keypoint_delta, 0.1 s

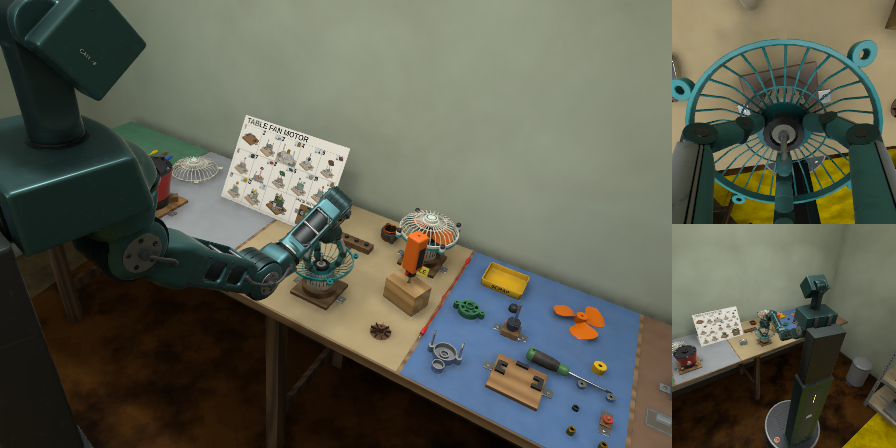R 22 845 1057, 0 100 -1, 32 -1 -95, 47, tips 0 -32 152, 27 16 152, -27 16 152. Base. Camera 1747, 4 56 83, 100 -7 0

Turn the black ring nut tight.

R501500501479500475523500524t500504500i496498500m503498500 B500500500
